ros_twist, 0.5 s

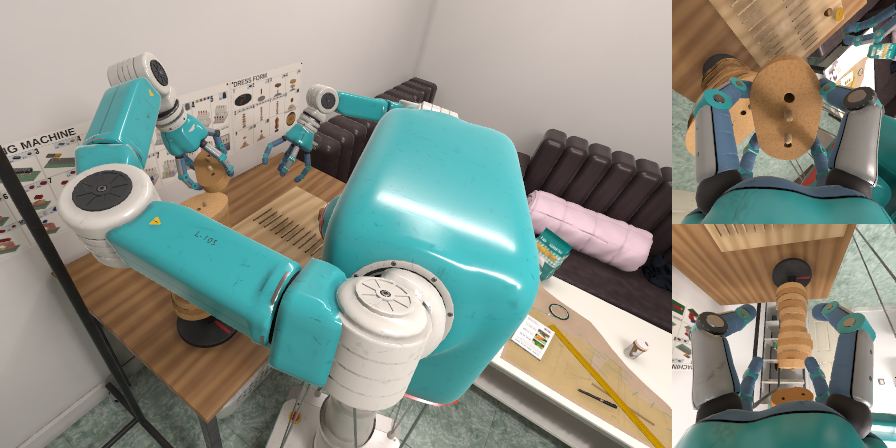R 366 -293 382, 26 55 -79, -41 81 43, 80, tips 0 -46 123, 47 0 123, 0 47 123, -47 0 123. L 441 -80 483, -29 -34 -89, -6 -93 37, 81, tips 0 49 122, 45 0 123, 0 -45 123, -50 0 123. Base. Camera 58 477 917, 13 -75 -65, -95 -28 13

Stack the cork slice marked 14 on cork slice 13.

right_twist: {linear: {x: -0.048, y: -0.184, z: -0.145}, angular: {x: -0.40, y: 0.16, z: 0.08}}
right_gripper: {position: 0.081}
right_thumb: {thumb_x: 0.000, thumb_y: 0.000, thumb_z: 0.000}
right_index: {index_x: 0.000, index_y: 0.000, index_z: 0.000}
right_middle: {middle_x: 0.000, middle_y: 0.000, middle_z: 0.000}
right_ring: {ring_x: 0.000, ring_y: 0.000, ring_z: 0.000}
left_twist: {linear: {x: 0.013, y: 0.035, z: -0.007}, angular: {x: 0.11, y: -0.29, z: -0.62}}
left_gripper: {position: 0.067}
left_thumb: {thumb_x: 0.000, thumb_y: 0.000, thumb_z: 0.000}
left_index: {index_x: 0.000, index_y: 0.000, index_z: 0.000}
left_middle: {middle_x: 0.000, middle_y: 0.000, middle_z: 0.000}
left_ring: {ring_x: 0.000, ring_y: 0.000, ring_z: 0.000}
cmd_vel: {linear: {x: 0.000, y: 0.000}, angular: {z: 0.000}}
